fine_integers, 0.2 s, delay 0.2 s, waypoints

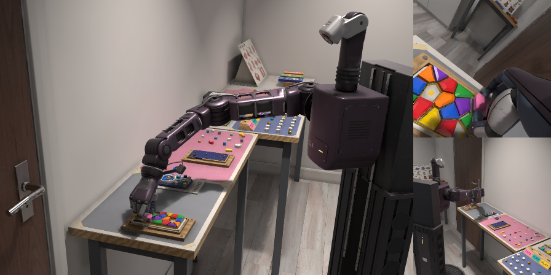R 625 -4 851, 0 0 -100, 57 82 0, 13, tips 14 21 90, 14 56 91, 5 36 60, -8 35 53, -18 34 48. Base. Camera 735 1097 1500, -23 -91 -34, -97 23 3
62491,-402,85088,9417,29964,6,1286,1379,2052,9048,1438,5580,9146,532,3615,6022,-801,3450,5322,-1806,3359,4796,0,0,0

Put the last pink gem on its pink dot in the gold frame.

62535,-332,85070,9422,29964,4,1450,1379,1853,9047,1435,5789,9158,530,3615,6012,-802,3453,5317,-1787,3364,4785,-7,-24,-3
